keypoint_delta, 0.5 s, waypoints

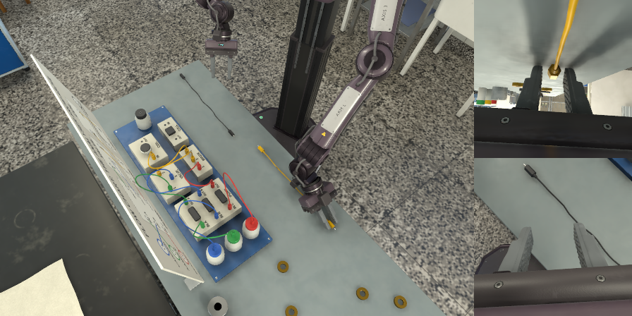R -48 896 906, -2 84 -54, -100 0 5, 46. L 306 1031 397, 47 62 -63, 80 0 60, 24. Base. Camera 1046, 1 85 52, 100 -1 0

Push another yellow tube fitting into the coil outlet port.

R500500499500500500500500500 L500501499481503488519503516 B500500500
